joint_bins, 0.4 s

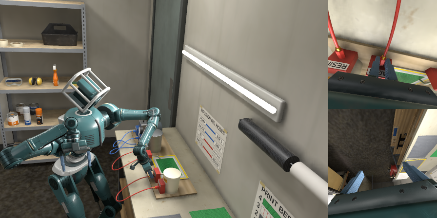R joints 157 78 -111 136 -77 112 -94, 305 -345 327, 39 -27 -88, 56 83 0, 110. L joints 101 23 -116 107 75 -82 132, 459 123 54, 28 29 -91, -71 70 1, 15. Torso joints 383. Base. Camera 1167 -1177 1137, -42 82 -39, 88 48 7

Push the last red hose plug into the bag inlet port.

128 127 128 128 128 128 128 255 127 131 127 126 127 130 124 0 128 128 128 128
